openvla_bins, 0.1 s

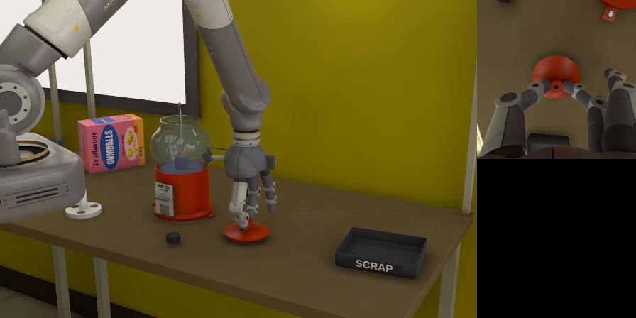R 19 133 1448, 1 96 29, 34 -27 90, 19, tips 0 -23 175, 30 96 176, 0 19 177, -30 94 176. Camera 591, -1 -96 -29

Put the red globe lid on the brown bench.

128 128 128 128 128 128 7 128 128 128 128 128 128 128 128 128 128 128 128
